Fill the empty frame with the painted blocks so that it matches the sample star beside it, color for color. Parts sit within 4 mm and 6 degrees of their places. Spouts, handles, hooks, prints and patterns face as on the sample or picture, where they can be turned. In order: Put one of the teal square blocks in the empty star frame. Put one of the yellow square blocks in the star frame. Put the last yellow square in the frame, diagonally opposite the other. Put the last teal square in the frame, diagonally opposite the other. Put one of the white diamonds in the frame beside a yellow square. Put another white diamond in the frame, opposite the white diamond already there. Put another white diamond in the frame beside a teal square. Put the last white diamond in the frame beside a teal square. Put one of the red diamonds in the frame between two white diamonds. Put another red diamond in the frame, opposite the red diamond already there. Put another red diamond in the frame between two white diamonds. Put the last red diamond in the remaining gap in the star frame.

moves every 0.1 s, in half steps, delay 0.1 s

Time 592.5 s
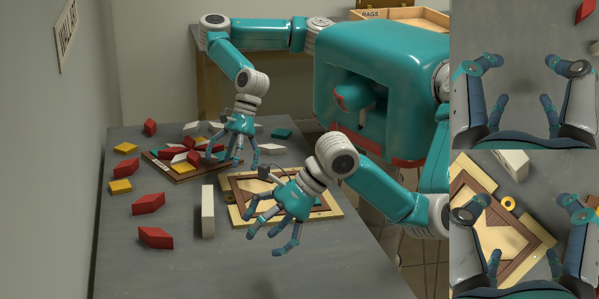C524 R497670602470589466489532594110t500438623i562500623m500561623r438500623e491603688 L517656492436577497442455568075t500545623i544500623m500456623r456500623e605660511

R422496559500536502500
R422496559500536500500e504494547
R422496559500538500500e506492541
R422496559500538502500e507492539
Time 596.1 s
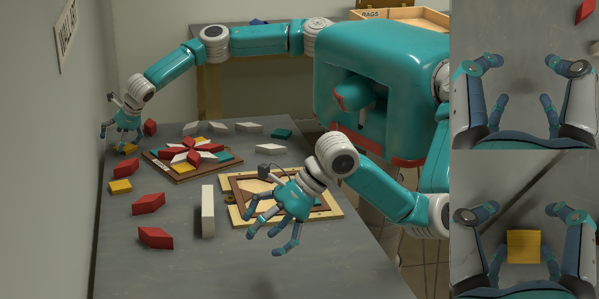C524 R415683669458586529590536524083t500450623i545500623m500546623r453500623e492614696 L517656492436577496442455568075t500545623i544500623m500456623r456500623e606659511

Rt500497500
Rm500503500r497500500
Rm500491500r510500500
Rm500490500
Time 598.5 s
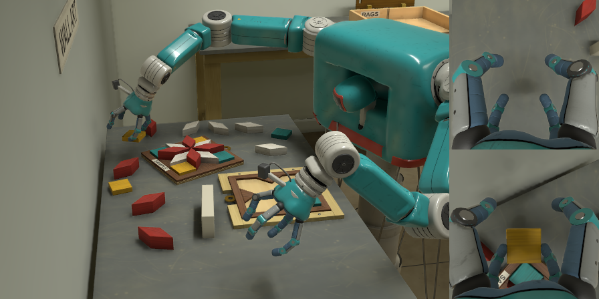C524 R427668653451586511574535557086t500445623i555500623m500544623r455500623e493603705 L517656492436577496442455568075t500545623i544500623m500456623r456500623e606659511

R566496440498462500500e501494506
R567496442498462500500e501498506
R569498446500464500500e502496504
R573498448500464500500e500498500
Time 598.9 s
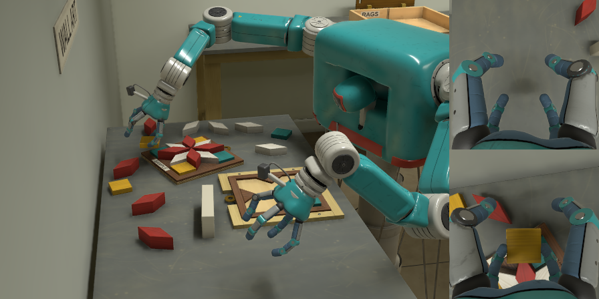C524 R441668640449586496555536576086t500445623i555500623m500544623r455500623e494601706 L517656492436577496442455568075t500545623i544500623m500456623r456500623e606659511

R575498450500464500500e500494498 L502498500
R575498452500462500500e500498500
R578498457500462498500e500500500
R580496459500464498500e499500494
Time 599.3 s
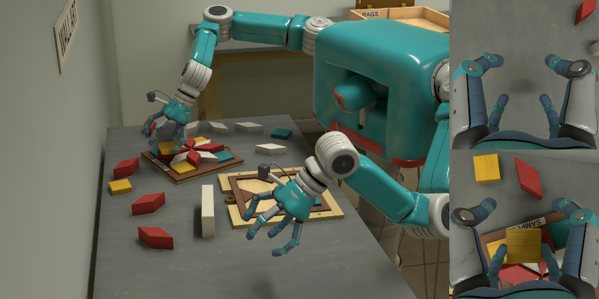C524 R455669630452586484535535587086t500445623i555500623m500544623r455500623e494601706 L517657492436577496442455568075t500545623i544500623m500456623r456500623e606660511

R582496461500464500500e499498494
R582498463498464500500e499498494
R583498467500462500500
R583496469500462500500
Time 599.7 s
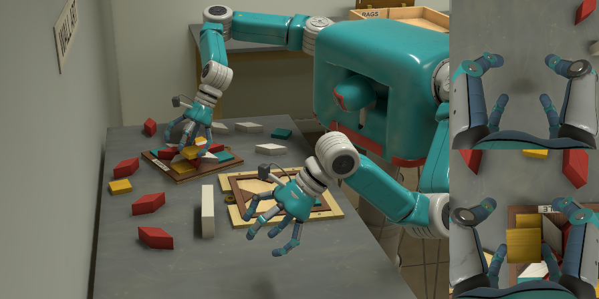C524 R474668620459586470507536593086t500445623i555500623m500544623r455500623e493601705 L517657492436577497442455568075t500545623i544500623m500456623r456500623e606660511

R585498469500464500500
R587498472500464498500
R587498476500464498500
R586498478500464500500e496502476
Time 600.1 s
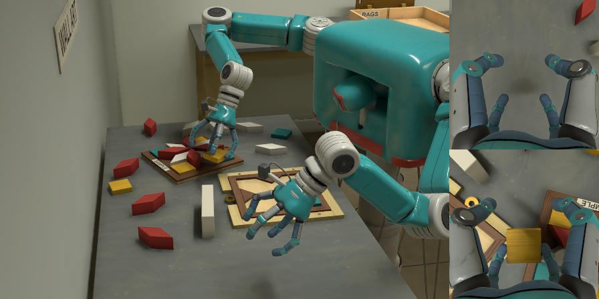C524 R493668613470587460481535592086t500445623i555500623m500544623r455500623e493602701 L517656492436577496442455568075t500545623i544500623m500456623r456500623e606659511

R588500478500462500500e495502471
R588500478500462500500e497502466
R588502480500464500500e495506461
R590504482500464498500e496510459
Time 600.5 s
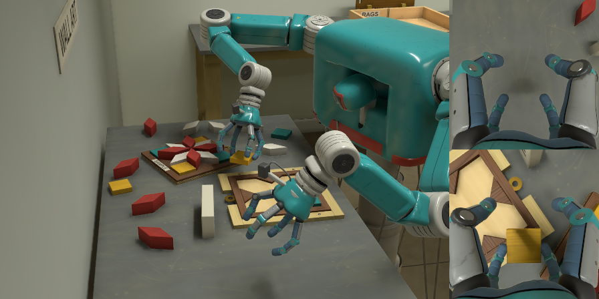C524 R510668608480586454459536584086t500445623i555500623m500544623r455500623e492602696 L517656492436577496442455568075t500545623i544500623m500456623r456500623e606659511

R588502482500462500500e498512456
R588508484500464500500e498512450
R584512485500466500500
R577516487500466500500
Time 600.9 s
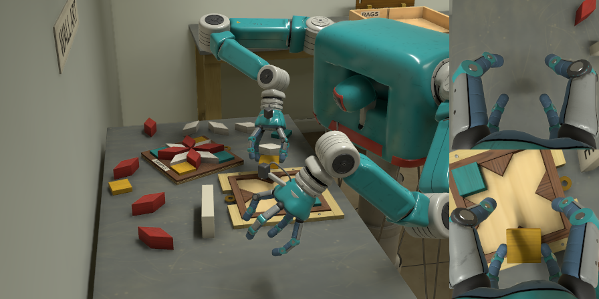C524 R532671603495587450436535568086t500445623i555500623m500544623r455500623e491605683 L517656492436577496442455568075t500545623i544500623m500456623r456500623e606660511

R563518490500472498500
R549520492500478498500
R530520497500484500500
R516518499500490500500
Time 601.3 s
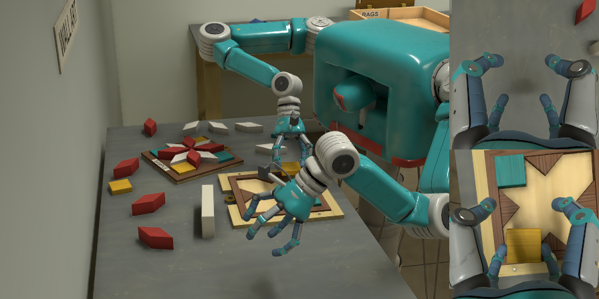C524 R544675601506587450424536554086t500445623i555500623m500544623r455500623e492610676 L517656492436577496442455568075t500545623i544500623m500456623r456500623e606659511

R506508501500494500500
R502500500
hold
hold
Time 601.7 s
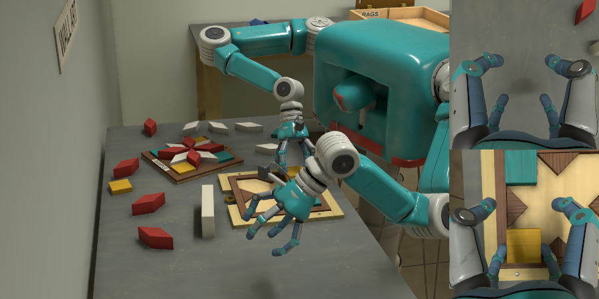C524 R546677601507587451422536551086t500445623i555500623m500544623r455500623e492611676 L517656492436577496442455568075t500545623i544500623m500456623r456500623e606659511

R500498502500502498500
R500500502
R500500500498500498500
R502500500498500498500
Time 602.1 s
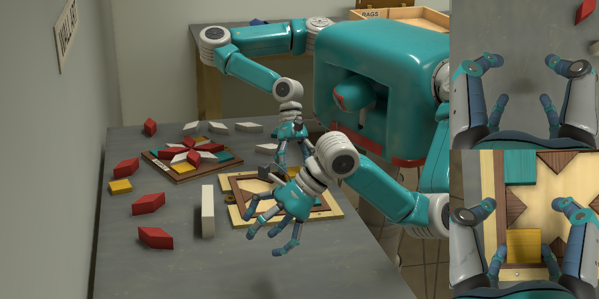C524 R545678601508587451423537552086t500445623i555500623m500544623r455500623e492611676 L517656492436577496442455568075t500545623i544500623m500456623r456500623e606659511

R502502502
R502504502
R500506500
R502508500
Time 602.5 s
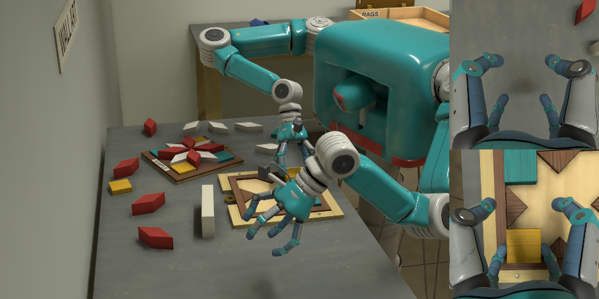C524 R545679601509586450423538552086t500445623i555500623m500544623r455500623e492612677 L517656492436577496442455568075t500545623i544500623m500456623r456500623e606659511

R504506502
R504504504
hold
R502500502
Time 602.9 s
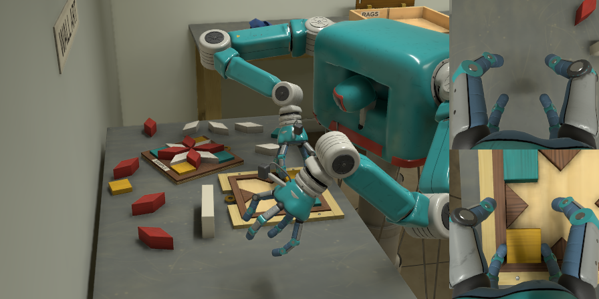C524 R546681602509586450423538551086t500445623i555500623m500544623r455500623e492614677 L517656492436577496442455568075t500545623i544500623m500456623r456500623e606659511

hold
hold
hold
Rm500501500r500500501
R502496500m500499500r500500501
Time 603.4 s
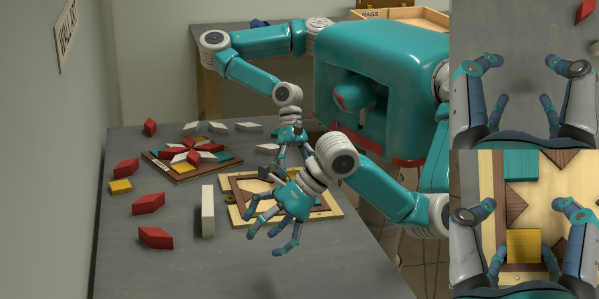C524 R546681602509586450423538552086t500445623i555500623m500545623r455500623e492614677 L517656492436577496442455568075t500545623i544500623m500456623r456500623e606659511

Rt500498500i502500500m500501500r499500500
Rt500497500i503500500m500502500r497500500
Rt500495500i505500500m500504500r496500500
Ri505500500m500510500r490500500
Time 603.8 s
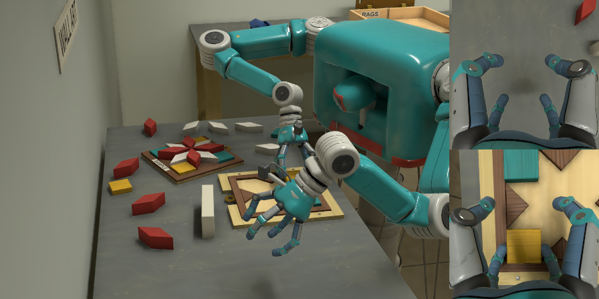C524 R546680601509586450423538552092t500442623i557500623m500547623r453500623e492614677 L517656492436577496442455568075t500545623i544500623m500456623r456500623e606659511

Rt500500499i501500500m500510500r487500500
Rt500502500i498500500m500507500r486500500
Ri497500500r486500499
Rr486500499
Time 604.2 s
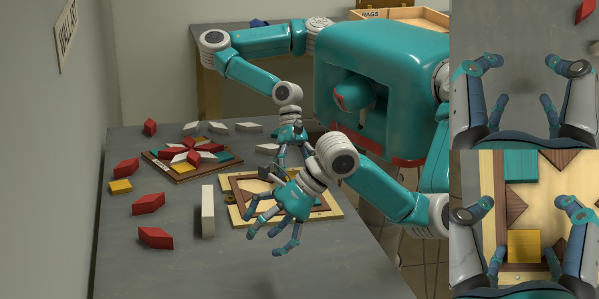C524 R546680601509586450423538552100t500443623i557500623m500556623r448500624e492614677 L517656492436577496442455568075t500545623i544500623m500456623r456500623e606659511

Rt500501500r486500498
Rr486500498
Rr486500498
Rr486500498
Rr486500498
R504502502r486500498
Rr486500498
R504500504r486500497
R502498504
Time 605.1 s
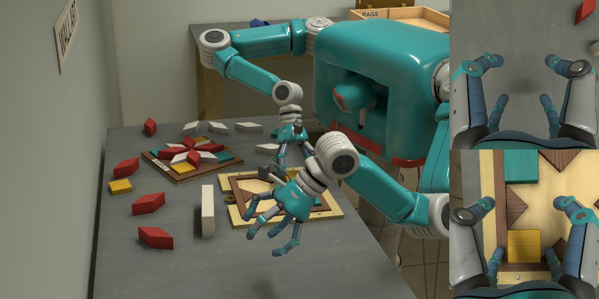C524 R546680601509586450423538552099t500444623i557500623m500556623r443500623e492613677 L517656492436577496442455568075t500545623i544500623m500456623r456500623e606660511

R502496502e500492496
Rr494500499e500494496
R502498500500500500500r498500500
Rr508500502
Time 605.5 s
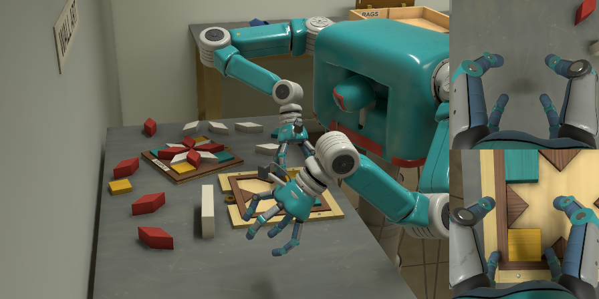C524 R546679602509586450423538552099t500444623i557500623m500556623r432500621e492612677 L517656492436577496442455568075t500545623i544500623m500456623r456500623e606659511

Rr511500502
hold
R502490500t500491500i509500500m500510500r498500501
R502480502
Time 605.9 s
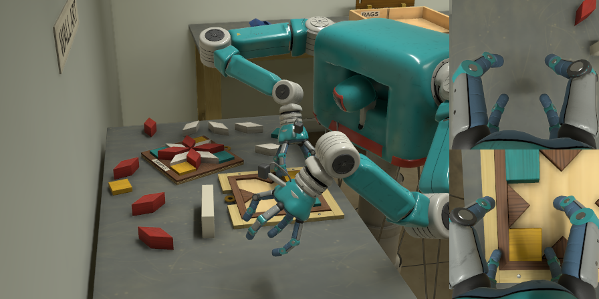C524 R546679602509586450423538552100t500443623i557500623m500557623r440500623e492612677 L517656492436577496442455568075t500545623i544500623m500456623r456500623e606659511

R490470501500504500500
R470462499498512500500t500497500
R444464499496520502500
R420472499496526502500
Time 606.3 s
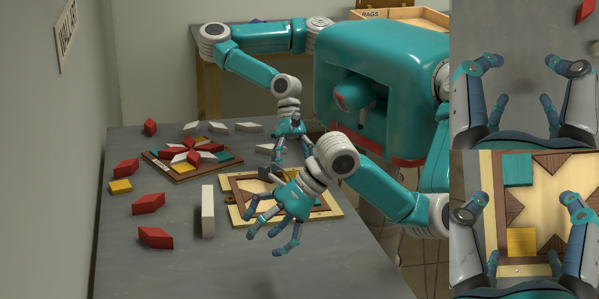C524 R541673601506586449426538556118t500434623i565500623m500566623r434500623e491606682 L517656492436577496442455568075t500545623i544500623m500456623r456500623e606659511

R406480498496528500500e500474550
R400484497496530500500
R398488497496530502500
R398492499496530502500
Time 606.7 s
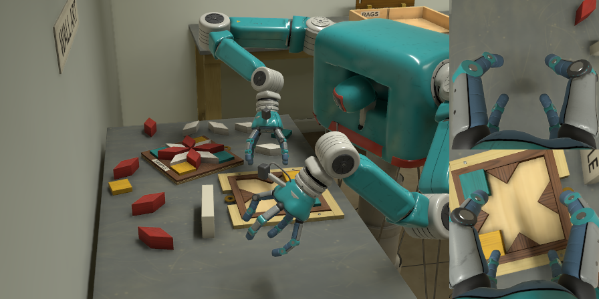C524 R520669601494584447440540569119t500434623i566500623m500566623r434500623e491602692 L517656492436577496442455568075t500545623i544500623m500456623r456500623e606660511

R398496499496530502500
R400496499498530502500e501498516
R398496497498530502500e501494510
R398496497496530504500e499502506
